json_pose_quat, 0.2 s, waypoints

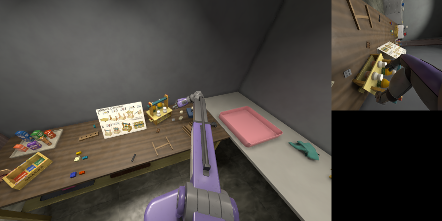R 764 -215 213, 65 13 -75, -19 98 1, 70, tips 15 5 122, 24 90 123, 7 90 123, -8 32 78, -18 32 70. Base. Camera 36 144 897, 70 -23 -67, -31 -95 0
{"arm": {"position": [0.764, -0.215, 0.213], "rotation": [0.351, -0.087, 0.932, 0.036], "gripper": 0.070, "thumb": [0.015, 0.005, 0.122], "index": [0.024, 0.090, 0.123], "middle": [0.007, 0.090, 0.123], "ring": [-0.008, 0.032, 0.078], "little": [-0.018, 0.032, 0.070]}, "base": [0.000, 0.000, 0.000]}

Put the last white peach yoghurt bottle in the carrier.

{"done": true}
